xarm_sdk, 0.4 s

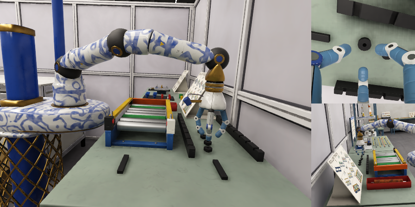R 657 -216 68, 0 1 -100, 31 95 1, 44, tips 0 -30 147, 26 15 146, -26 15 147. Base. Camera 487 -838 286, -3 98 -19, 100 4 4
arm.set_servo_cartesian([657.1, -216.0, 68.2, 179.5, 0.1, 162.2])
arm.set_gripper_position(265)
arm.move_thumb(0.0, -30.1, 146.7)
arm.move_index(26.0, 15.2, 146.4)
arm.move_middle(-26.1, 15.2, 146.8)
base.move(0.0, 0.0, 0.0)

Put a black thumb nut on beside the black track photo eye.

arm.set_servo_cartesian([657.3, -215.9, 46.6, 179.5, 0.1, 162.2])
arm.set_gripper_position(267)
arm.move_thumb(0.0, -30.1, 146.9)
arm.move_index(26.1, 15.3, 146.4)
arm.move_middle(-26.4, 15.4, 146.9)
base.move(0.0, 0.1, 0.0)
